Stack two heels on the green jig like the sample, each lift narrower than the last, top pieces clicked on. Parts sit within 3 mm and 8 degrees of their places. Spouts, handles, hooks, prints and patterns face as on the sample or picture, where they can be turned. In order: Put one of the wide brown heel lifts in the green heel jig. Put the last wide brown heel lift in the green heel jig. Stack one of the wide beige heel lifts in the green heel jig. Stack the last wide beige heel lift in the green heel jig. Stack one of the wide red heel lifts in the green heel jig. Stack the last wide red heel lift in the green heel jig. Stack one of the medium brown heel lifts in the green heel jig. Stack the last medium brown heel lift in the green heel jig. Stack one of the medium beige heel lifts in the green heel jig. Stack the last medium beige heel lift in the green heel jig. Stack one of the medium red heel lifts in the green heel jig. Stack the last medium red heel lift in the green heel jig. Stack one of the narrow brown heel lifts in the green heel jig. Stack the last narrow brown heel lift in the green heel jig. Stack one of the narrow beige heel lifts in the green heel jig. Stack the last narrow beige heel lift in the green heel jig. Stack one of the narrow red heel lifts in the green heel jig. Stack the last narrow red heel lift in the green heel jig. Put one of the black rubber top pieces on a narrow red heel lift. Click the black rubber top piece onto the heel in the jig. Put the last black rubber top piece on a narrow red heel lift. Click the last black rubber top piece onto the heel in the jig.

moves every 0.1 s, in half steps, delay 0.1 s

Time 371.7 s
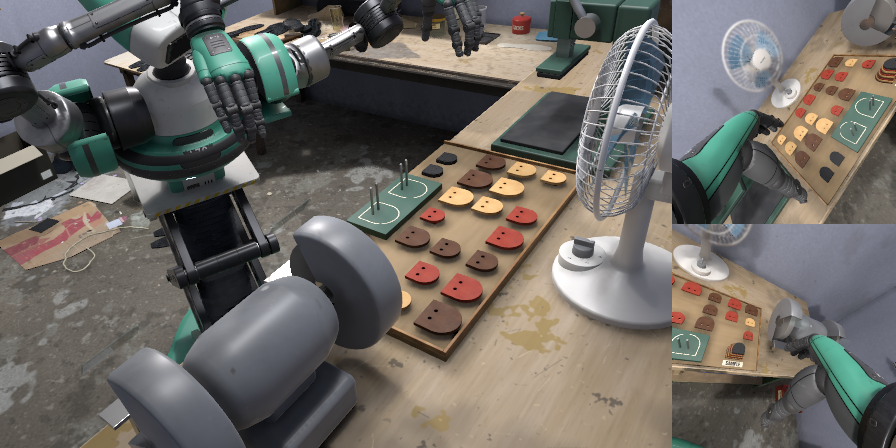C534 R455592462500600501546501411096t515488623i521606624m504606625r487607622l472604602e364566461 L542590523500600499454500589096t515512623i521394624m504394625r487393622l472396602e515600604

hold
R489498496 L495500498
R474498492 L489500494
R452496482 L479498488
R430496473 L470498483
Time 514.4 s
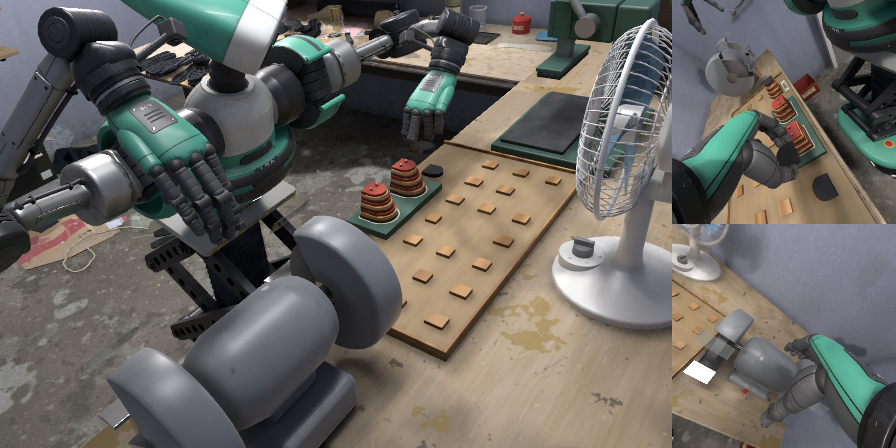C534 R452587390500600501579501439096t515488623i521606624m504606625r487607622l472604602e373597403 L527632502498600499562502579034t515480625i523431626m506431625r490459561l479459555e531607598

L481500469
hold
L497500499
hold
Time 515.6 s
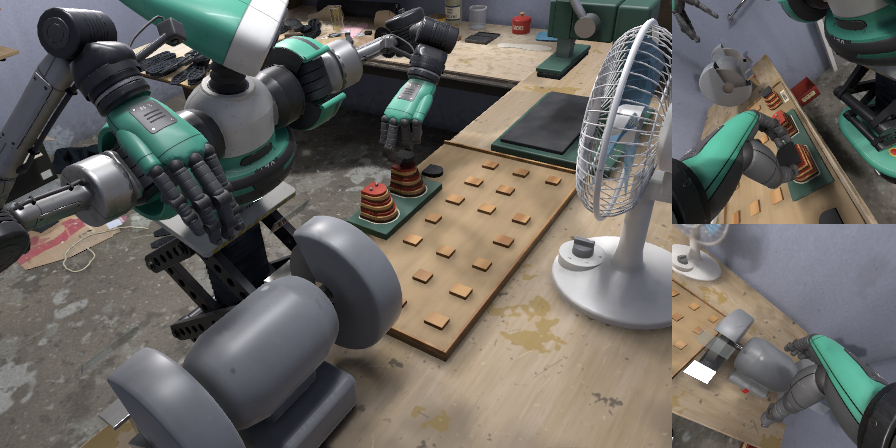C534 R452587390500600501579501439096t515488623i521606624m504606625r487607622l472604602e373598403 L518632497498600499563502577034t515480625i523431626m506431625r490459561l479459555e533606595

L500504500
hold
hold
L500502500t500495499i500502499m500502500
Lt500498500i500501500m500501500
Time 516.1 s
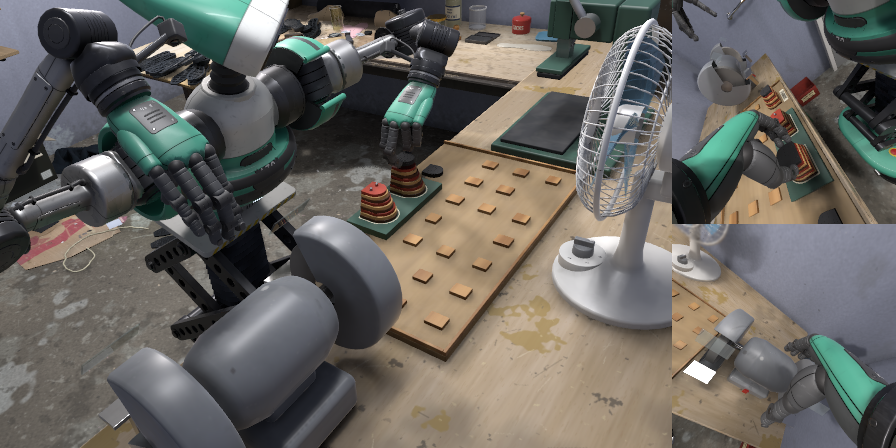C534 R452587390500600501579501439096t515488623i521606624m504606625r487607622l472604602e373598403 L518634497498600499563502577034t515480625i523431626m506431625r490459561l479459555e533606595

Lt500501500i500499500m500499500
Lt500502500i500499500
L500496500t500502500i500498500m500498500
L500494500t500502500i500497500m500497500
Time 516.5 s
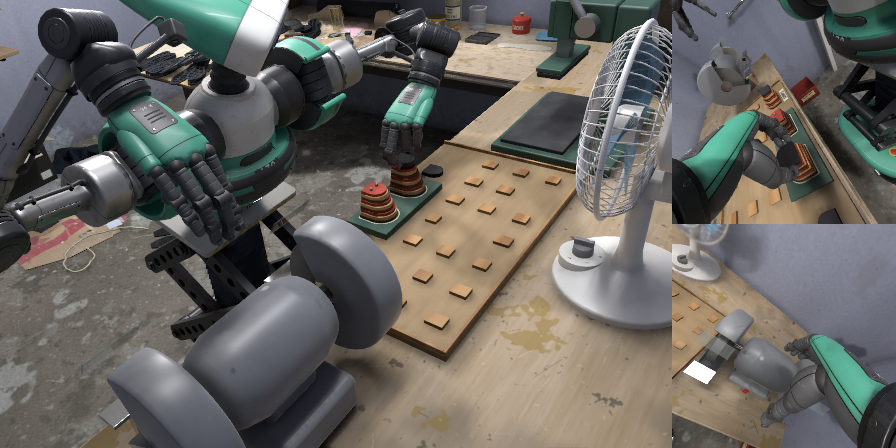C534 R452587390500600501579501439096t515488623i521606624m504606625r487607622l472604602e373598403 L518634497498600499563502577037t515482625i523430626m506430626r490459561l479459555e533606595

L503490501500498500500t500504500i500494500m500494500r500500501l500500501
L504488500500496500500t500501500i500494500r500500502l500500502
L504492498500496500500i500496500r500500503
L502496499t500498500l500500502
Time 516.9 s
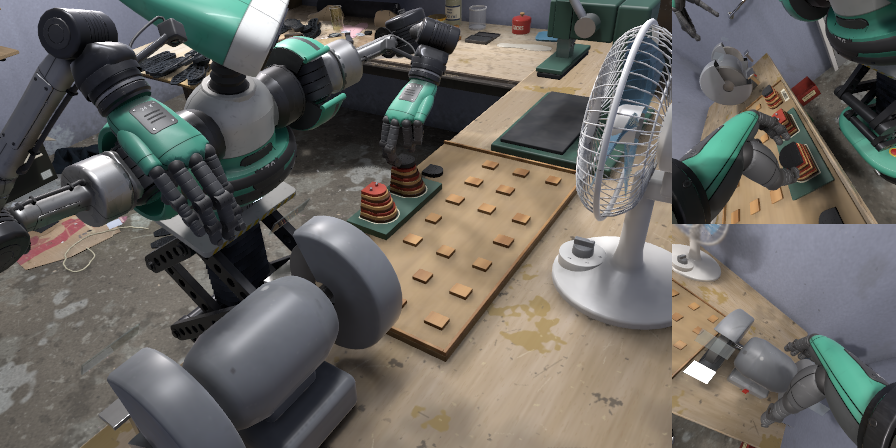C534 R452587390500600501579501439096t515488623i521606624m504606625r487607622l472604602e373598403 L519632497498600499562502578046t515485625i523424626m506424626r490459562l478459557e533605595

Lr500500502
Lr500500502l500501501
Lt500496500i500504500m500503500r500501502l501501502
Lt500491500i500509500m500509500
Lt500487500i500513500m500512500
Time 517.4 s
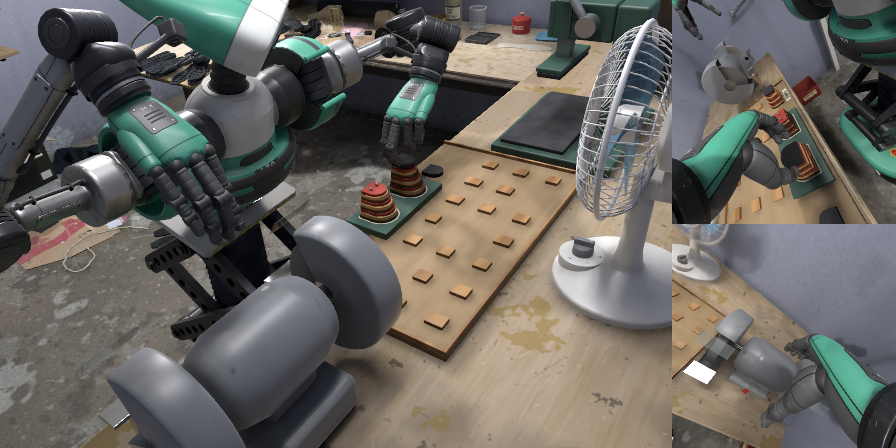C534 R452587390500600501579501439096t515488623i521606624m504606625r487607622l472604602e373598403 L519632497498600499562502579041t515481625i523425626m506425626r490460565l479460559e533605595

Lt500488500i500513500m500513500
Lt500488500i500513500m500513500
Lt500496500i500507500m500506500
Lt500495499i500505499m500505499
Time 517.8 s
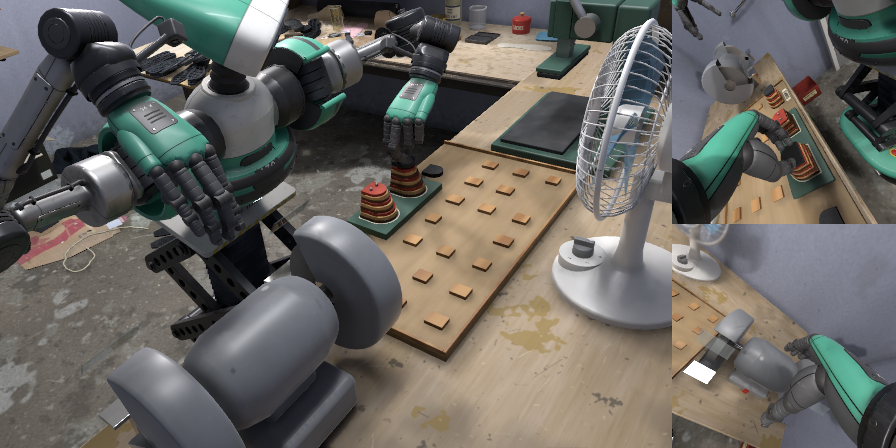C534 R452587390500600501579501439096t515488623i521606624m504606625r487607622l472604602e373598403 L519632497498600499562502579011t515467625i524441626m506441626r490460566l479461560e533605595

Lt500495499i500504499m500503499
L500500500t501487496i499507498m500507497r500499498l500500498
L500504500t500499500i500501500m500501500r499500500l500501500
L500510500i500498501m500499501
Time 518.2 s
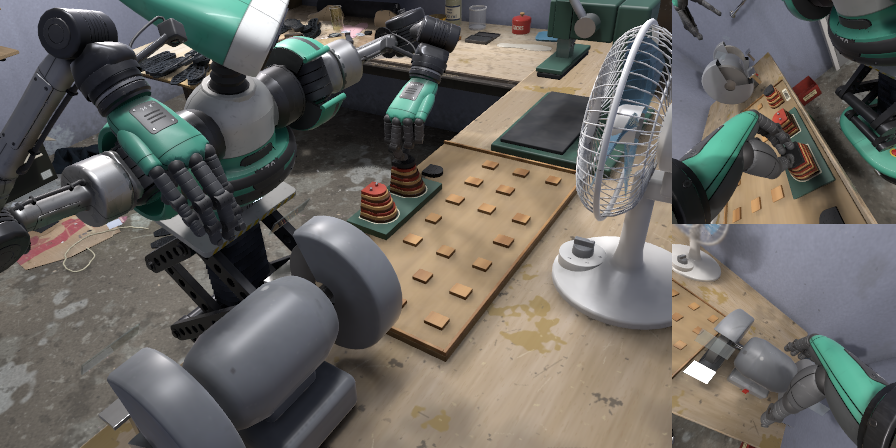C534 R452587390500600501579501439096t515488623i521606624m504606625r487607622l472604602e373598403 L519632497498600499562502579001t515461624i523446625m506445625r490460565l479461559e533605595

L500516500r500500501l500500501
L498518501r500500501
L500524500i501497500
L500528500m500498500
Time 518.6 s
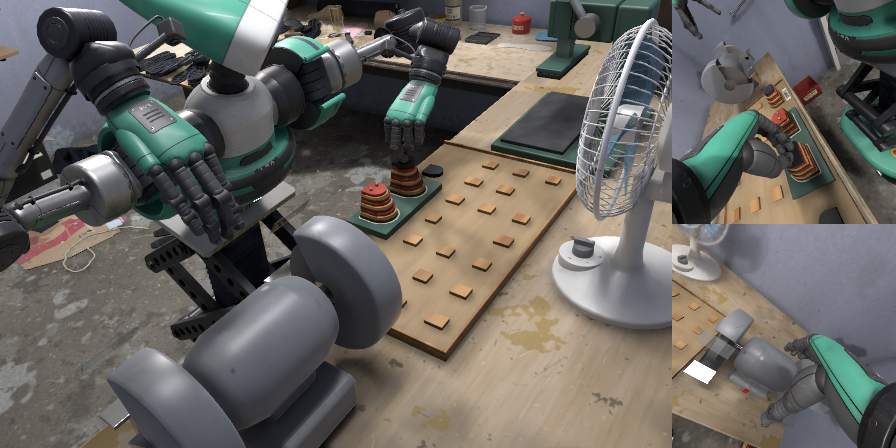C534 R452587390500600501579501439096t515488623i521606624m504606625r487607622l472604602e373597403 L519633497499600498561502579000t515461623i523446625m506445625r490460566l479461560e533606596

L501530502t500503502i501495501m501497501
L501530502
L500530500t500499500i500499500m500501500r500500499
Lt501491497i499505499m499505498r500500497l500500497
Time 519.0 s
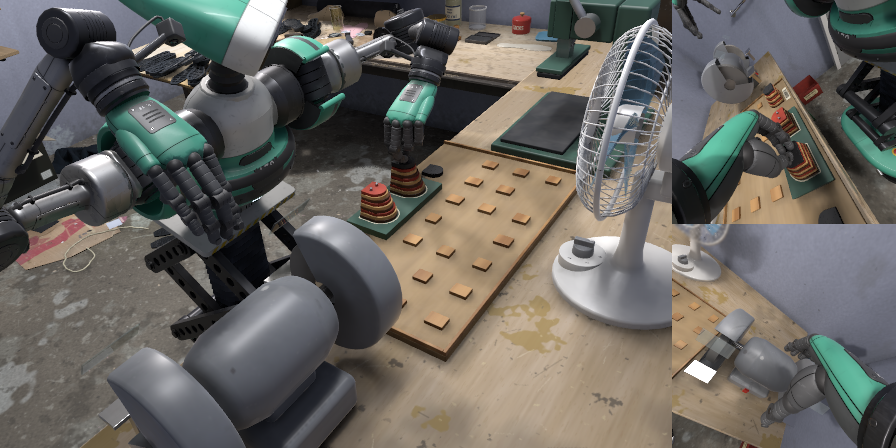C534 R452587390500600501579501439096t515488623i521606624m504606625r487607622l472604602e373598403 L519633497499600498561502579000t515459624i523445625m507444625r490460566l479461560e532606596

Lt501488495i499507498m499507497l501500497
Lt501490496i499506498m500505498r500500497
L503526501i499503499m500502499r500500498l501500498
L503510503t500502500i500496501m500495501r500500499l500500499
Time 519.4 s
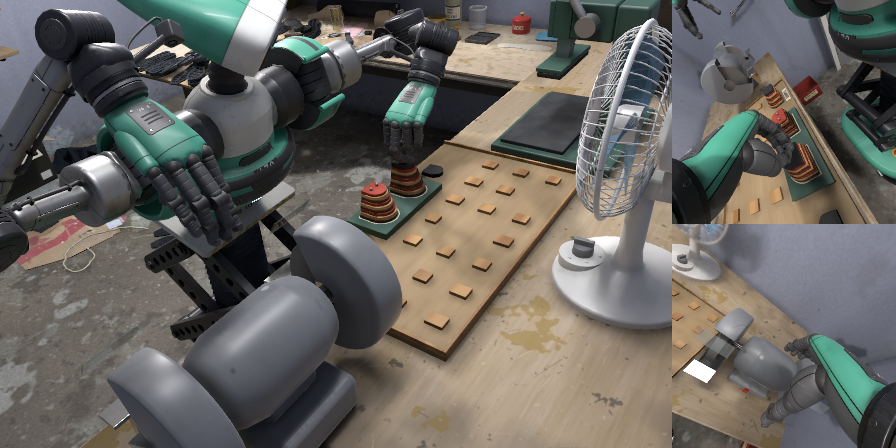C534 R452587390500600501579501439096t515488623i521606624m504606625r487607622l472604602e373598403 L518633496498600498561503579000t515456622i523448624m506448623r490460563l479461557e533606596

L503494503t500517502i501484502m500483502r500500502l500500502
L503482503t500527503i501479502m500478502r500500502l500500502
L501472502t500525502i501478501m500480501r500500502
L504470509i500487500r500500502l500500502
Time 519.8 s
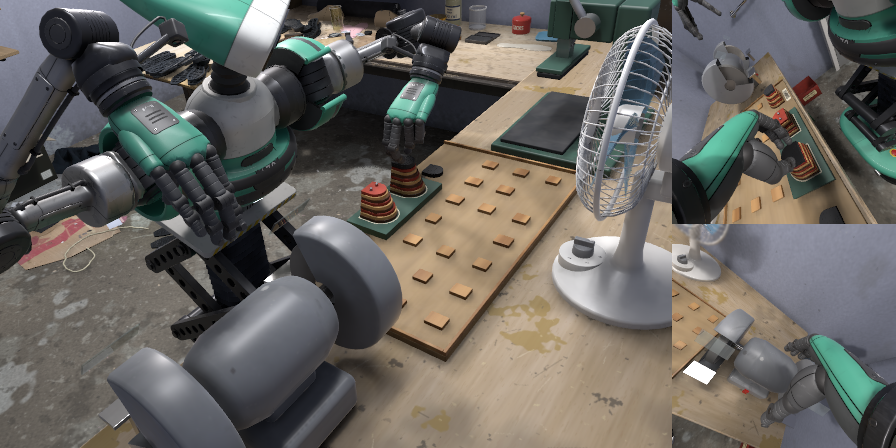C534 R453587390499600501579501439096t515488623i521606624m504606625r487607622l472604602e373598403 L519631497498600499562502579028t515474624i524431626m506430625r490460564l479461558e533606595

L516472521i500494500
L536486541i500499500
L549506559
L555532567
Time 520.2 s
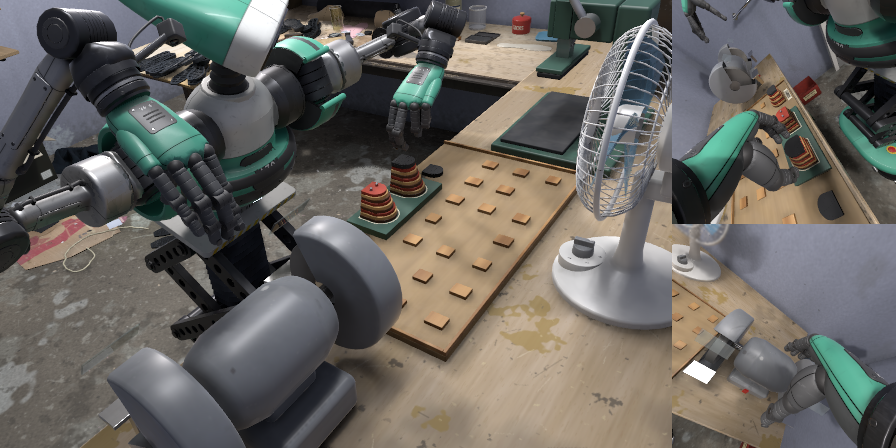C534 R452587390500600501579501439096t515488623i521606624m504606625r487607622l472604602e373598403 L524627503498600499562502579046t515484624i524422625m506423625r490460566l479461560e531606598

L554552565
L542568549
L526576532
L512562517
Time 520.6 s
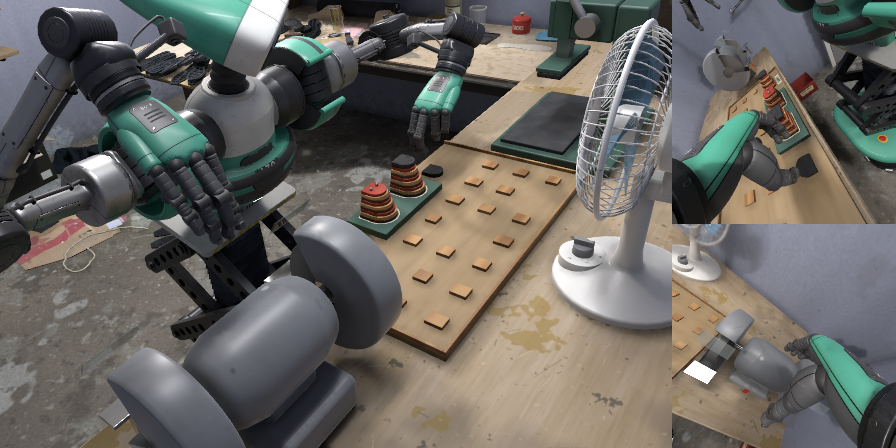C534 R452587390500600501579501439096t515488623i521606624m504606625r487607622l472604602e373598403 L534639515498600498562503579046t515484624i524423625m506423625r490460566l479461560e523611607

L505542506
L501520502
L500508500
hold
